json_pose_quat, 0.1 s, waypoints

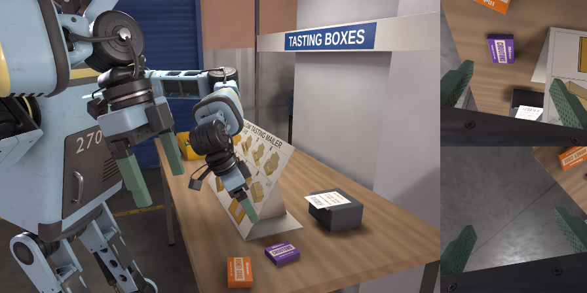R 426 -271 1138, 26 0 -96, 1 100 0, 98. L 497 9 948, 38 21 -90, -46 89 1, 95. Base. Camera 640 -636 1326, -29 90 -31, 95 30 -4
{"right": {"position": [0.426, -0.271, 1.138], "rotation": [0.132, 0.004, 0.991, 0.001], "gripper": 0.098}, "left": {"position": [0.497, 0.009, 0.948], "rotation": [0.212, -0.232, 0.948, 0.056], "gripper": 0.095}, "base": [0.000, 0.000, 0.000]}

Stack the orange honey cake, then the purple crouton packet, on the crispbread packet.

{"right": {"position": [0.425, -0.272, 1.137]}, "left": {"position": [0.535, -0.018, 0.889], "rotation": [0.226, -0.359, 0.901, 0.087]}, "base": [0.000, 0.000, -0.001]}
